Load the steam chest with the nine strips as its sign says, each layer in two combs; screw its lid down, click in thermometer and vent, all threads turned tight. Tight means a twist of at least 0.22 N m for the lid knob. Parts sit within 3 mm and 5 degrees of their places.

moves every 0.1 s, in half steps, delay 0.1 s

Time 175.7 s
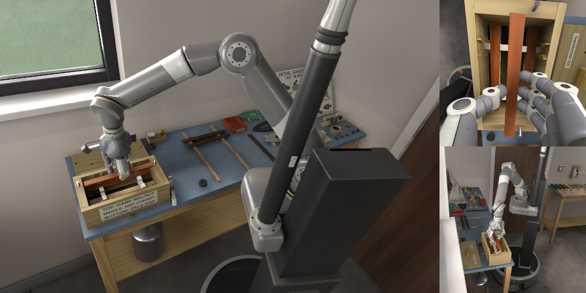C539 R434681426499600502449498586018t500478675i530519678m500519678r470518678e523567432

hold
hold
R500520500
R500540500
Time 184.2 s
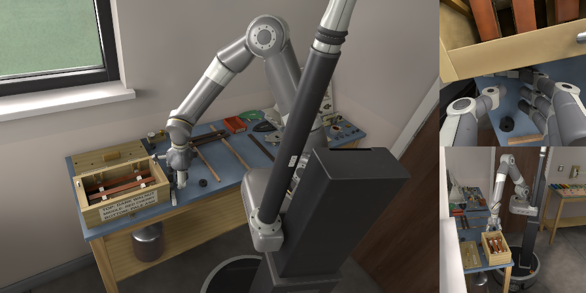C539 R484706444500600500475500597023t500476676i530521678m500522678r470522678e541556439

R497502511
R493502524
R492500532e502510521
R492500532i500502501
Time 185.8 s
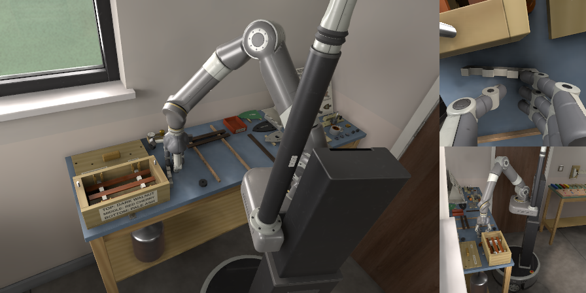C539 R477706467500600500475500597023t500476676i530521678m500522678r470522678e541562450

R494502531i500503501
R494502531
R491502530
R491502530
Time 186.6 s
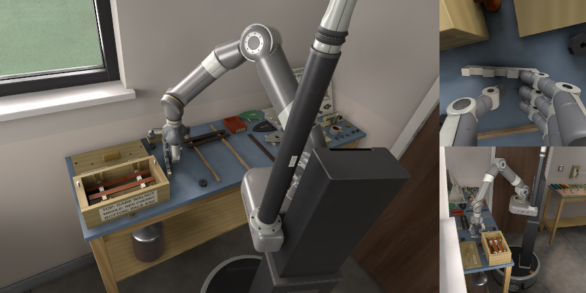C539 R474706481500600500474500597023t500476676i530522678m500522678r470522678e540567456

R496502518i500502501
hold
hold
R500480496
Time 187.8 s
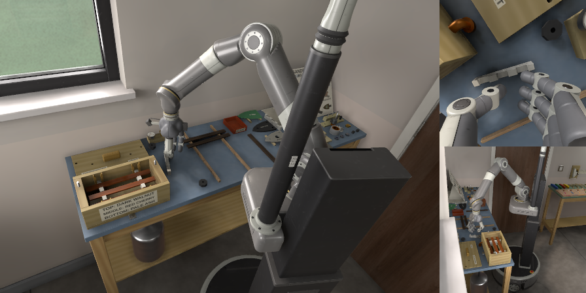C539 R472699481502600501513499599023t500476676i530522678m500522678r470522678e539565452

R494500494502538499500
R494498494502538499500
R495498496504538498500
R494498494504538498500
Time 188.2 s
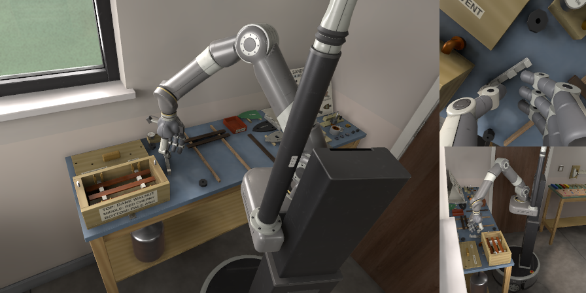C539 R471699480504600501541498591023t500476676i530522678m500522678r470522678e536565449

R496498493502538499500
R496498493502536499500
R494498494504538498500
R494498494504538498500
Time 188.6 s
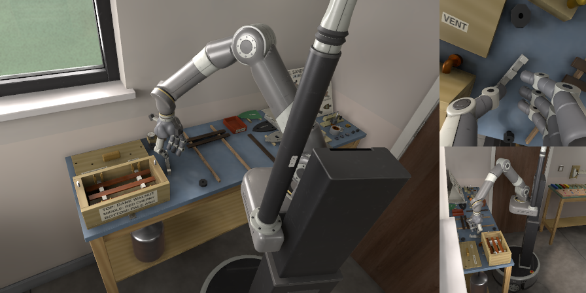C539 R470698479505600501565496575023t500476676i530522678m500522678r470522678e534565445

R494498494502538499500
R495498496502538499500
R495500496504536498500
R494500494504536498500
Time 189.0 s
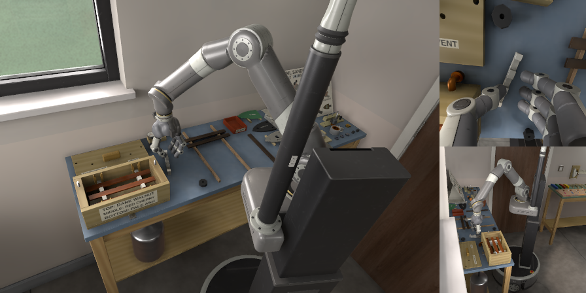C539 R468698478507600502585494553023t500476676i530522678m500522678r470522678e531565442

R494498494504536498500
R497498495504532498500
R498500496502524499500
R499500498502512499500
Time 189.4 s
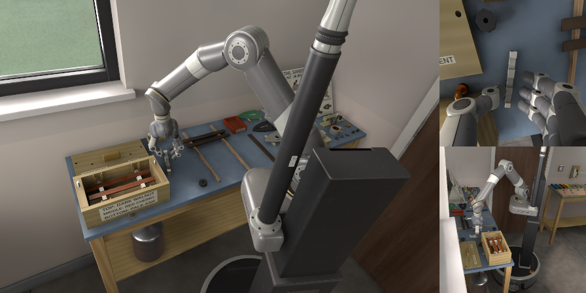C539 R467698476508600502595491530023t500476676i530522678m500522678r470522678e528565439

hold
R500498500500500500500
hold
R500502500t500498500i500502500m500502500r500502500
R499516498
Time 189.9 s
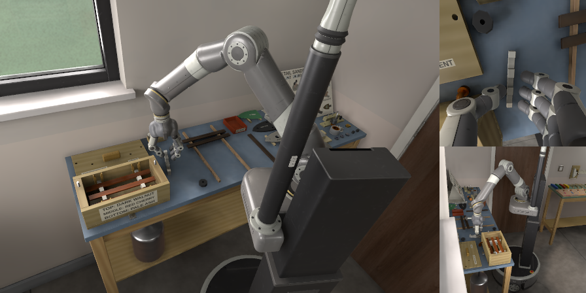C539 R467698476509600502596491526023t500476676i530522678m500522678r470522678e527566438

R499532498
R500536500
R500534500
R500532500
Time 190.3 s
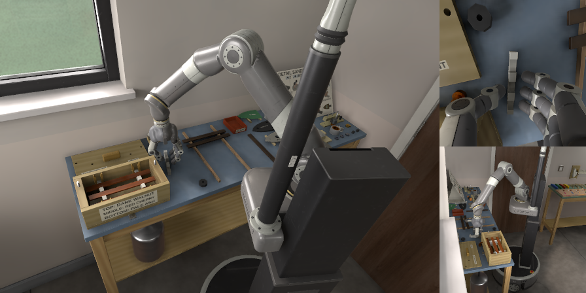C539 R467704476509600502596491526026t500475676i530524678m500524678r470524678e525568439

R500528500
R500516500
hold
hold
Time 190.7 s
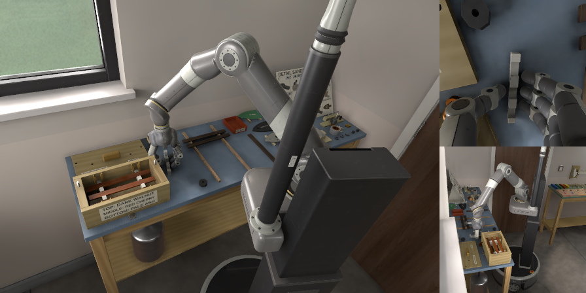C539 R467709476509600502596491526026t500475676i530524678m500524678r470524678e523571440

Rt500506500i500495500m500495500r500495500
hold
Ri500495500m500495500r500495500
Rt500506500i500495500m500494500r500495500
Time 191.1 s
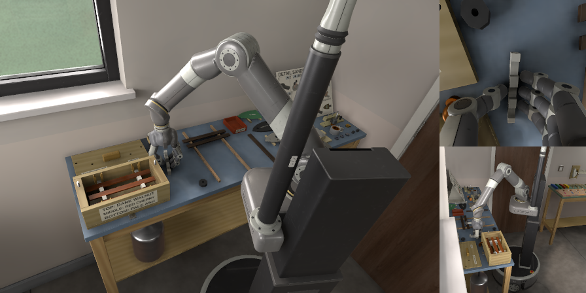C539 R467709476509600502596491526018t500479676i530520678m500520678r470520678e523571440

Rt500506500i500495500m500494500r500495500
Rt500506500i500495500m500494500r500495500
Rt500501500i500499500m500499500r500499500
Rt500506497i500498498m500497498r500497498
Rt500511495i500495498m500494497r500495498
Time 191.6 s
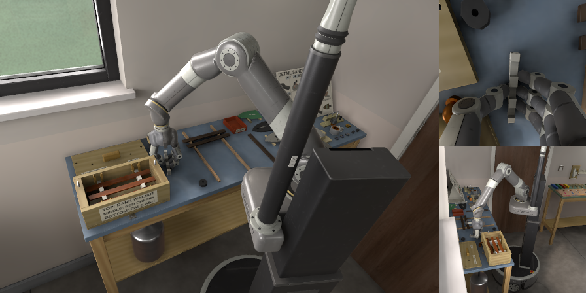C539 R467709476509600502596491526011t500482677i530516679m500516679r470516679e523571440

Rt500515493i500493497m500492496r500493497
R500496500t500514494m500492497e506498506
R500488500
R500476500i500493498
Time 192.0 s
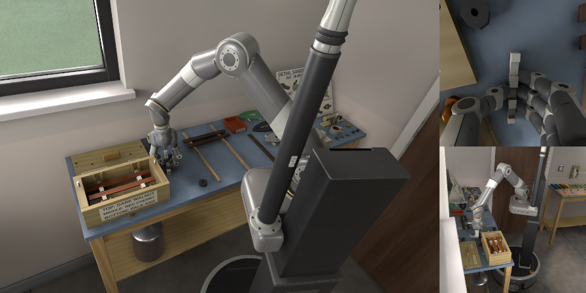C539 R467709476509600502596491526009t500484676i530516678m500516678r470516678e523571441

R500464500
R500458500
R502458499
R500468500
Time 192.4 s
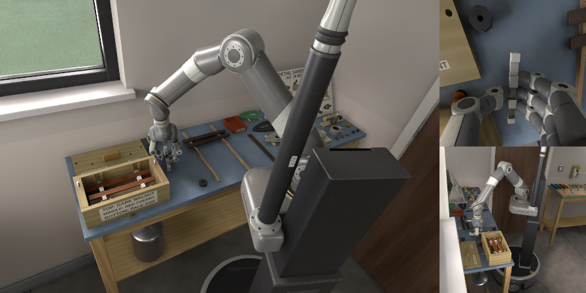C539 R467702476509600502596491526009t500484676i530516678m500516678r470516678e526568439

R500486500
R500496500
hold
hold
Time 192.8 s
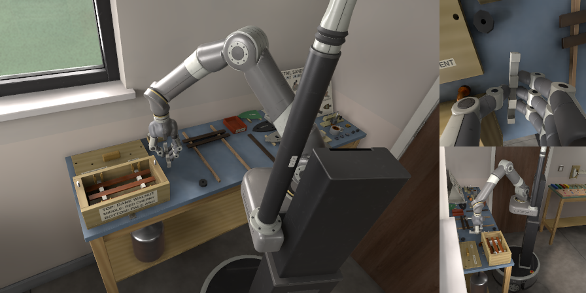C539 R467698476509600502596491526009t500484676i530516678m500516678r470516678e528566438

R500478500
R498456496
R493434483500496500500
R486422466500494500500
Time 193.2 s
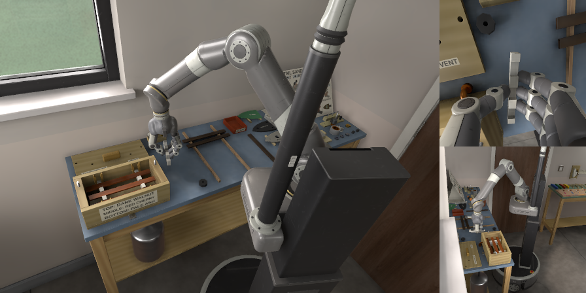C539 R467693476509600502596491526009t500484676i530516678m500516678r470516678e529563437

R477426444499490503500
R468438429499486503500
R463454415498484501500
R461466410498484501500
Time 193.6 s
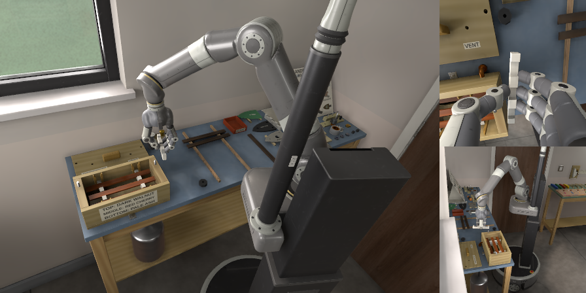C539 R461676462506600503593493535009t500484676i530516678m500516678r470516678e535556428

R460476408498484501500
R460488408498484501500
R464514417498486501500
R469538430499488503500
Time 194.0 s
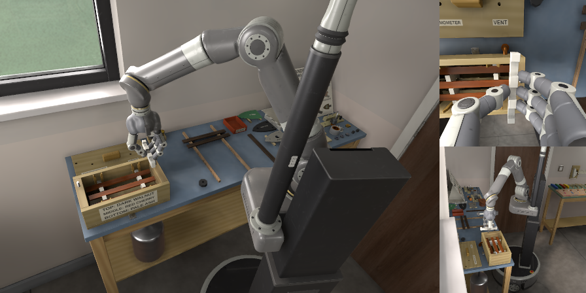C539 R453672445506600503589494545009t500484676i530516678m500516678r470516678e533555422

R483550459
R497546486500498500500
R501528502
hold
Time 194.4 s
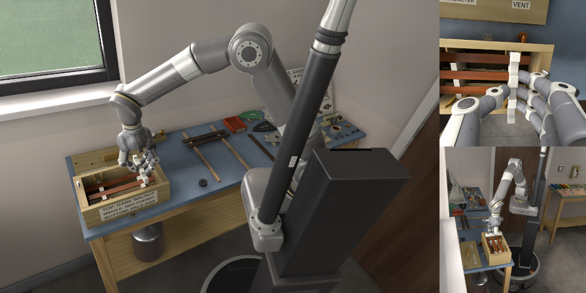C539 R449681435505600503586494550009t500484676i530516678m500516678r470516678e528559420

hold
R502498499
hold
R500506500
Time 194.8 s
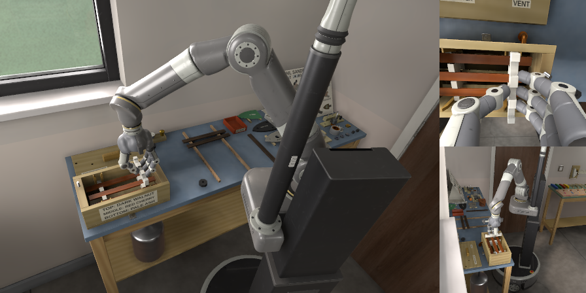C539 R449683435505600503586494550009t500484676i530516678m500516678r470516678e527559420

R502512499501498502500
R502516499
R500514500
R500508500
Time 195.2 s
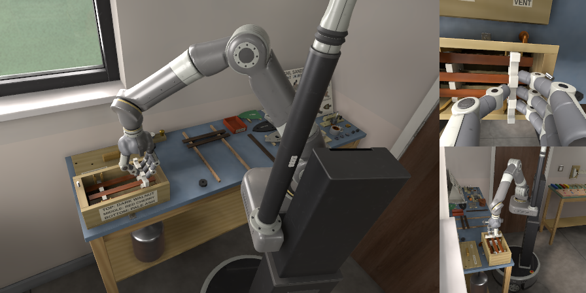C539 R449685435504600503586495551009t500484676i530516678m500516678r470516678e527560420

hold
hold
R502518499
R500538500
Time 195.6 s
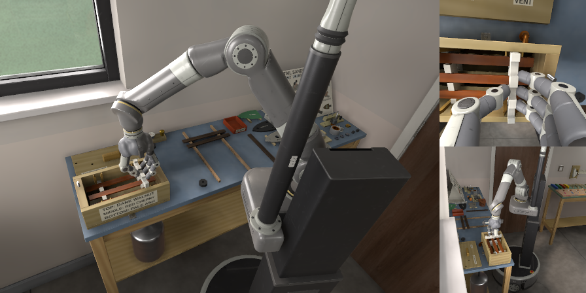C539 R449686435504600503586495551009t500484676i530516678m500516678r470516678e526560420

R500538500
R500526500e490512510
R502512499
hold
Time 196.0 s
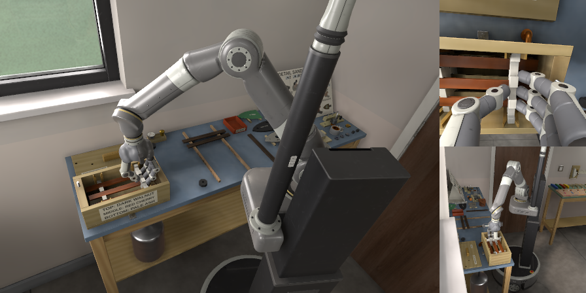C539 R449693434504600503586495551009t500484676i530516678m500516678r470516678e523563422

hold
Rt500510496i500494498m500494498r500495498
Rt500503499i500498500m500498500r500498500
Rt500499500i500501500m500501500r500501500
Rt500498500i500502500m500502500r500502500
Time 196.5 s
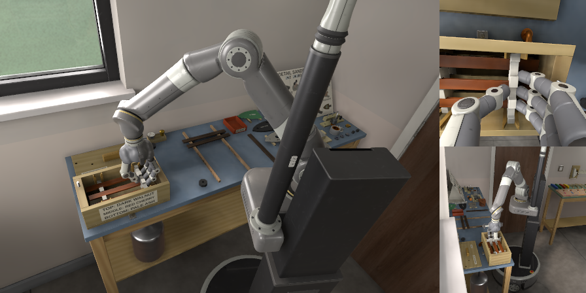C539 R449694434504600503586495551010t500483676i530516678m500516678r470516678e523564422

Rt500497500i500504500m500503500r500504500
R500500500m500503500
Rt500498500i500502500r500502500
Rt500498500
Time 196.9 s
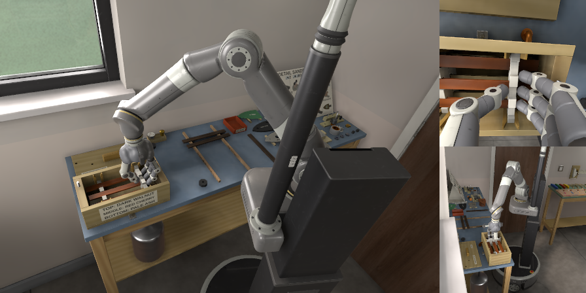C539 R449694435504600503586495551016t500480676i530520678m500519678r470519678e523564422

hold
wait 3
R502482499
R502462499
R500446500
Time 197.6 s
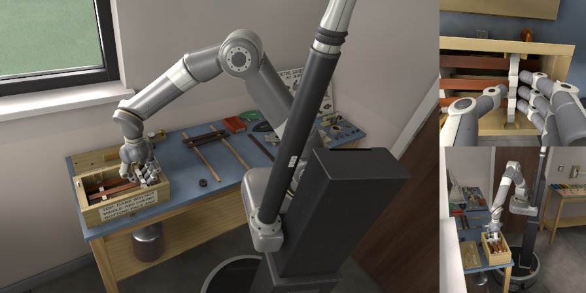C539 R449693434504600503586495551019t500478676i530520678m500520678r470519678e524563422

R501438502
R500444500
R500456500
R502478499
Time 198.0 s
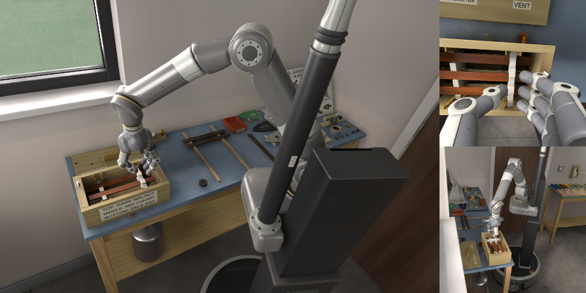C539 R449680435504600503586495551019t500478676i530520678m500520678r470519678e529558420

R500494500
R500500500
hold
Rt500499500i500501500m500501500r500501500
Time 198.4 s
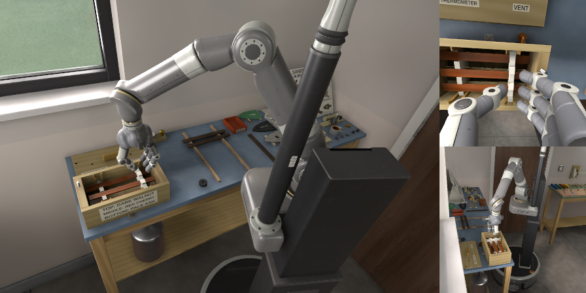C539 R449677435504600503586495551019t500478676i530520678m500520678r470519678e530557420

Rt500489504i500515504m500510503r500515504
Rt500467507i500544506m500533506r500548505
Rt500444504i500574496m500554503r500580494
Rt500443498i500577484m500558497r500586478
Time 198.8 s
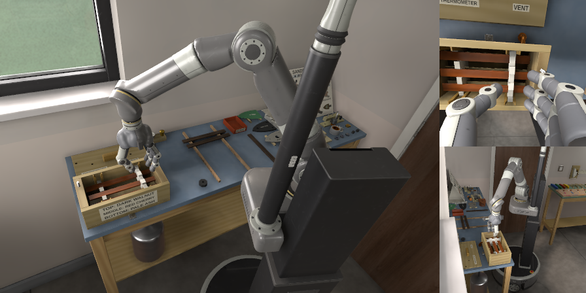C539 R449677435504600503586495551073t500453683i530559685m500548685r470562684e530557420

Rt500455493i500565472m500542494r500561474
Rt500473492m500522494
Rt500486495i500518487r500513490
Ri500507495
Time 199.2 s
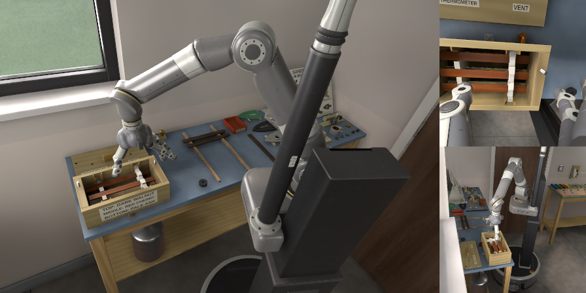C539 R449677435504600503586495551153t500411677i530620660m500589679r470621660e530557420

R503498501t500502499m500497500
R512488509500498500500t500504502i500500501m500493503r500499501
R523478522499494498500t500516506i500496503m500474507r500496503
R545484542501486497500t500503501i500499500m500495502r500499500
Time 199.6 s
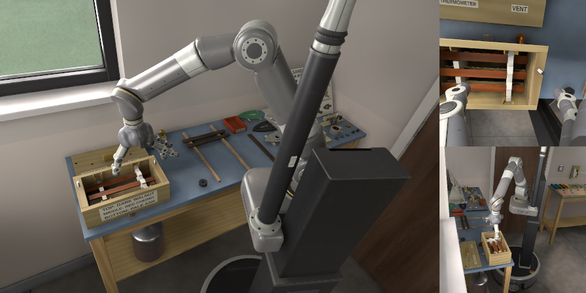C539 R450676436504600503585495552152t500411677i530625657m500585680r470624657e531557420

R564494559501482497500t500516504i500498501m500476504r500497502
R575504567500478496500t500527505i500499501m500459501r500493506
R579508571500478496500t500496498i500506495m500506497r500502499
R577512572500478496500t500487495m500525494r500504497
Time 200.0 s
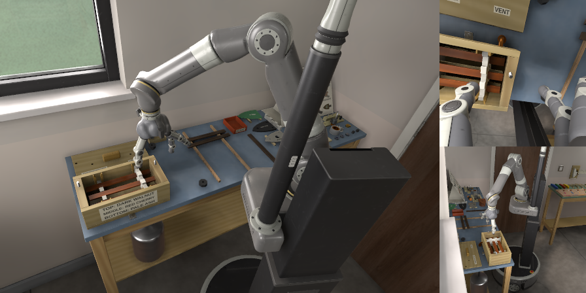C539 R465675449506600504577493564099t500430682i530617664m500551685r470619661e539552423

R576512570500478496500i500505496
R577512572500476496500i500503497m500518495
R579512571500476496500t500496498
R579512571502478495500t500499499m500502499
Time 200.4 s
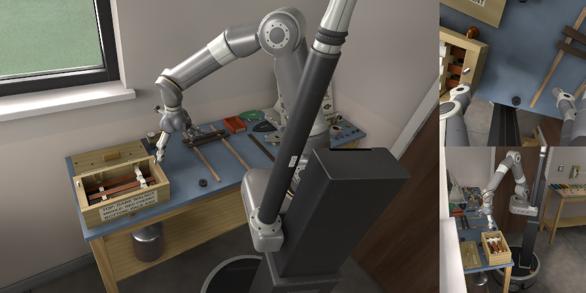C539 R482678465508600505564491577149t500413677i530623658m500584679r470623658e547549428

R577512572501478493500r500502498
R577512572499478494500
R577514572500478496500
R579514571500478496500
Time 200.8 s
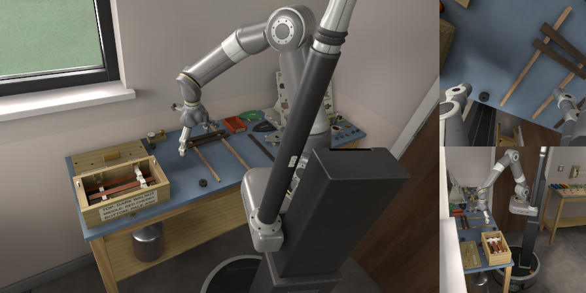C539 R499681480510599506549489586150t500413676i530625657m500585678r470623659e553548432

R577512572500478496500
R576512570499478494500
R579512571499478494500
R579512571500478496500
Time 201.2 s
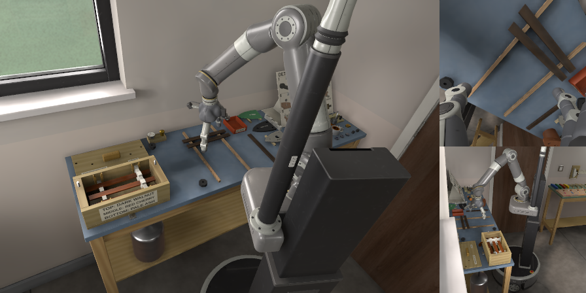C539 R518684498513599507531489595150t500412676i530625657m500585678r470623659e559549440

R577512572500478496500
R577512572499476494500
R577514572499476494500
R577514572500478496500
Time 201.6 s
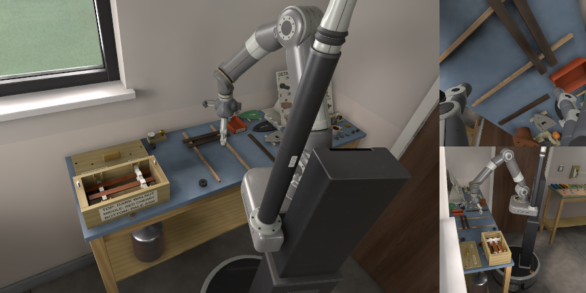C539 R533686512515598508515489598150t500412676i530625657m500585678r470623659e562550445

R579512571500478496500
R578512569499478494500
R577512572499478494500
R577512572499478494500
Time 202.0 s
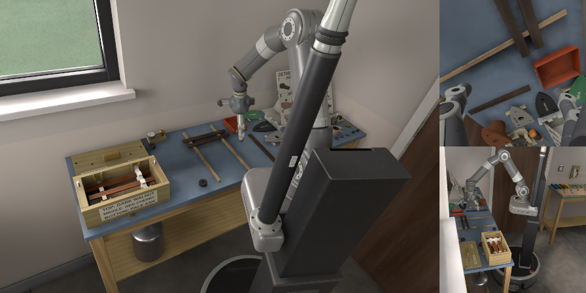C539 R551689528517598510497490600150t500412676i530625657m500585678r470623659e567553453

R579512571499478494500e534522543
R578512569499478494500
R577512572499478494500
R577512572497478495500
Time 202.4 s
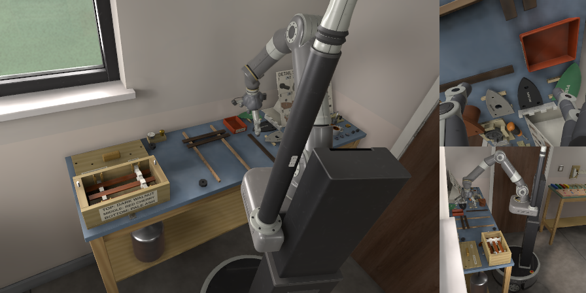C539 R568692543520597511480493598150t500412676i530625657m500585678r470623659e574559463

R576514570497478495500
R579514571499478494500
R576512570499478494500
R574512569499478494500
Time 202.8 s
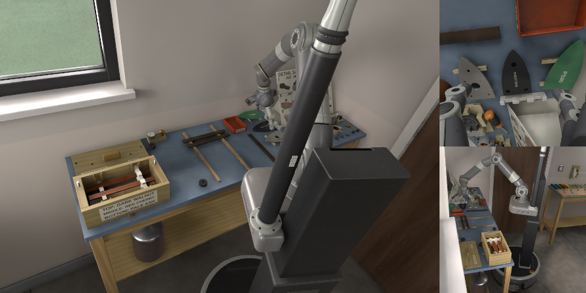C539 R585695559522597512463497593150t500412676i530625657m500585678r470623659e581566473

R571512564500480496500
R557508551500484496500
R541504537500488496500
R519502519
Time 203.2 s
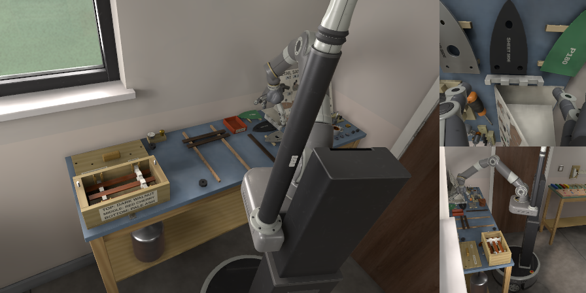C539 R599697572524596513451500587150t500412676i530625657m500585678r470623659e589575480

R506502506
hold
R499500498500500500500
hold
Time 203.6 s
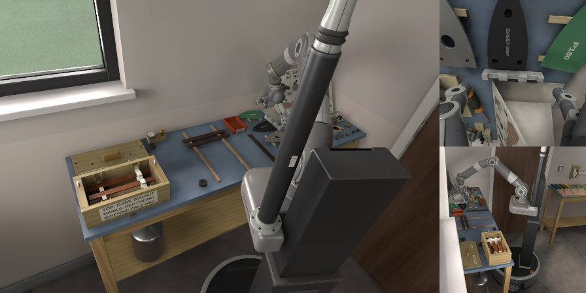C539 R601697574524596514449500586150t500412676i530625657m500585678r470623659e590577482

hold
R503516501
R504532503
R504538503
R503534501
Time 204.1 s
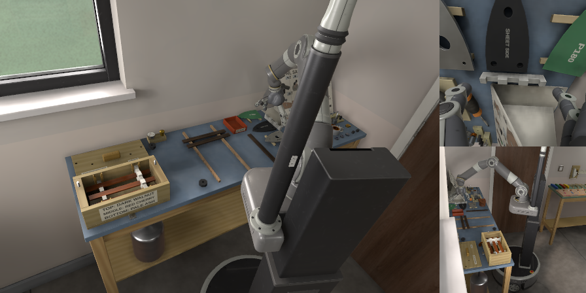C539 R601702574524596514449500586150t500412676i530625657m500585678r470623659e590579483

R501532497
R500528500
R500516500
R500504500
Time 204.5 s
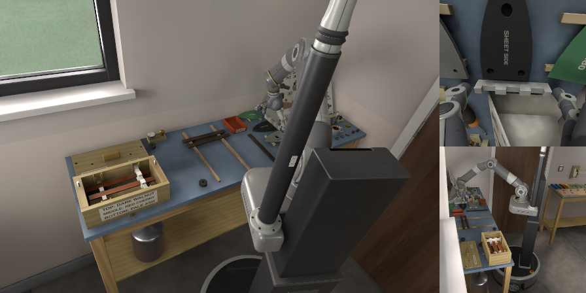C539 R601709574524596514449501586150t500412676i530625657m500585678r470623659e590582485

hold
hold
Rt500504500m500496500r500502498
Rt500511500m500489500
Rt500504501i500499501m500495501r500501499
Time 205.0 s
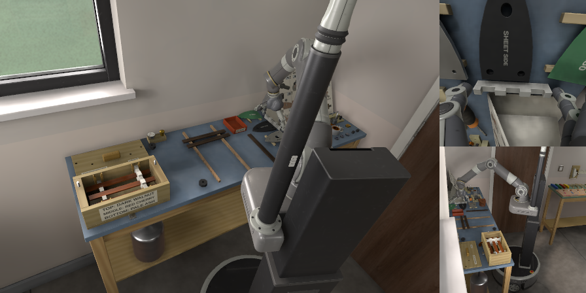C539 R601709574524596514449500586146t500414676i530625657m500583679r470623659e590583486

Rt500501500i500501500m500499500r500502498
Ri500500501m500498500
Rt500505502i500496504m500489502r500500499
Rt500510503i500493506m500481503r500496503
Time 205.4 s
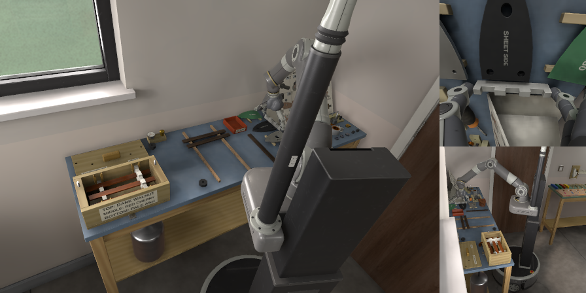C539 R601709574524596514449500586138t500417676i530624657m500578679r470621660e590583486

Rt500502500i500501499m500499500r500504497
Rt500506501i500499500m500494501r500504496
Rt500511502i500496503m500486502r500502498
R500498500t500513502i500492506m500481502r500496503
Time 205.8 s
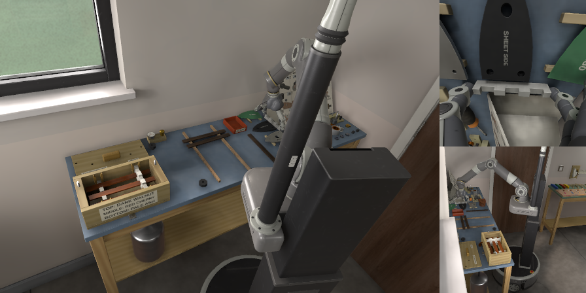C539 R601709574524596514449500586135t500419677i530621660m500576679r470619662e590583486

R500492500i500492506m500480502r500494504
R500482500t500512502i500492506r500496503
R500470500i500492505m500480502r500498502
R500462500i500492505
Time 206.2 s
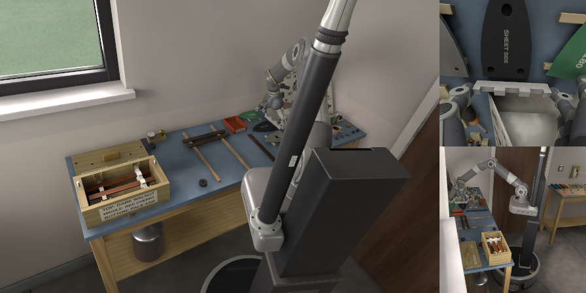C539 R601706574524596514449500586133t500420677i530612667m500576679r470608670e590582485

R500458500i500492505r500500499
R500460500i500492505r500499501
R499476498i500492505r500496502
R500492500i500493504r500494504
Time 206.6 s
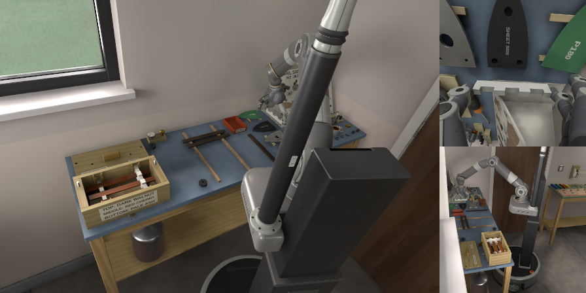C539 R601697574524596514449500586133t500420677i530602673m500576679r470608670e590577482

Rr500496502
Rr500497502
R498500496
R483500484
